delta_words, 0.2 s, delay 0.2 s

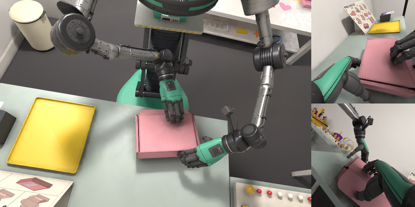R 148 689 283, 13 85 -51, 21 -53 -82, 68, tips 15 7 125, 21 89 125, 4 89 126, -12 90 121, -28 91 109. L 211 693 154, -19 94 28, 83 0 56, 96, tips 15 12 123, 21 -108 123, 4 -106 125, -13 -107 122, -28 -105 102. Base. Camera 1524, 9 90 42, 99 -10 0

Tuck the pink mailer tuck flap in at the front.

R left 1 up 3 tipaway 6 tipleft 2 close 1t500501500i500500500m500500500l500501500 L right 0 tipaway 0t500500500i501503501m500500500r500500500l500500500 B500500500
